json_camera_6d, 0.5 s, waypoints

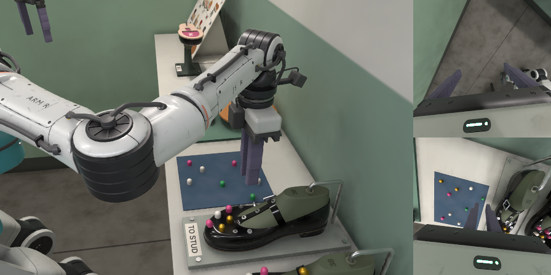R 87 74 708, 0 84 55, 25 53 -81, 21. L -620 -379 1287, 0 84 55, 77 35 -54, 128. Camera 522, 0 -84 -55
{"right": {"position": [0.087, 0.074, 0.708], "rotation": [0.969, -0.139, 0.206, 0.248, 0.532, -0.810], "gripper": 0.021}, "left": {"position": [-0.620, -0.379, 1.287], "rotation": [0.644, -0.419, 0.641, 0.765, 0.351, -0.540], "gripper": 0.128}}

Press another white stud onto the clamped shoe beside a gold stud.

{"right": {"position": [0.117, 0.070, 0.770], "rotation": [0.951, -0.167, 0.260, 0.309, 0.519, -0.797], "gripper": 0.021}, "left": {"position": [-0.620, -0.379, 1.286], "rotation": [0.643, -0.419, 0.641, 0.766, 0.350, -0.540], "gripper": 0.128}}
